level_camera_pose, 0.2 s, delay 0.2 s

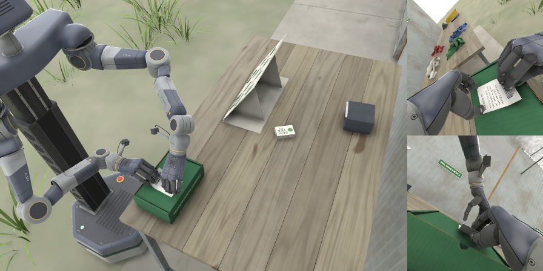R -272 1001 657, 77 56 -31, 50 -82 -27, 0, tips 15 41 123, 21 52 125, 4 52 124, -12 48 121, -28 50 109. L -198 985 613, 0 100 0, 38 0 93, 42, tips 15 -18 125, 21 -75 125, 4 -76 125, -13 -76 121, -27 -78 109. Base. Camera 1922, -7 76 64, 100 9 0
R432750414577556469550418473000t500500500i500500500m500500500r500500500l500500500 L450746403500600500538500593042t500500500i500500500m500500500r500500500l500500500 B500500500

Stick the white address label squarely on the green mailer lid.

R432751414576557469550418473000t499509497i500492497m500495497r501498499
